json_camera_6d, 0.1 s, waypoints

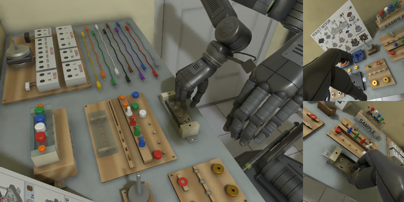R 108 11 697, -2 74 67, -93 22 -28, 1, tips 15 35 125, 16 59 126, 7 43 74, -10 40 66, -22 39 59. L 174 21 392, -2 74 67, 86 -33 39, 96, tips 15 12 123, 21 -106 124, 4 -106 125, -13 -107 122, -28 -104 102. Camera 517, 2 -74 -67
{"right": {"position": [0.108, 0.011, 0.697], "rotation": [0.354, 0.630, -0.691, -0.935, 0.221, -0.278], "gripper": 0.001, "thumb": [0.015, 0.035, 0.125], "index": [0.016, 0.059, 0.126], "middle": [0.007, 0.043, 0.074], "ring": [-0.010, 0.040, 0.066], "little": [-0.022, 0.039, 0.059]}, "left": {"position": [0.174, 0.021, 0.392], "rotation": [-0.509, -0.586, 0.630, 0.860, -0.332, 0.387], "gripper": 0.096, "thumb": [0.015, 0.012, 0.123], "index": [0.021, -0.106, 0.124], "middle": [0.004, -0.106, 0.125], "ring": [-0.013, -0.107, 0.122], "little": [-0.028, -0.104, 0.102]}}

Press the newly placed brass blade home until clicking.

{"right": {"position": [0.110, 0.017, 0.705], "rotation": [0.353, 0.632, -0.690, -0.936, 0.226, -0.271], "gripper": 0.002, "thumb": [0.015, 0.035, 0.125], "index": [0.016, 0.059, 0.126], "middle": [0.007, 0.044, 0.073], "ring": [-0.010, 0.040, 0.066], "little": [-0.021, 0.040, 0.059]}, "left": {"position": [0.173, 0.022, 0.392], "rotation": [-0.509, -0.586, 0.630, 0.860, -0.331, 0.387], "gripper": 0.096, "thumb": [0.015, 0.012, 0.123], "index": [0.021, -0.106, 0.124], "middle": [0.004, -0.106, 0.125], "ring": [-0.013, -0.107, 0.122], "little": [-0.028, -0.104, 0.102]}}
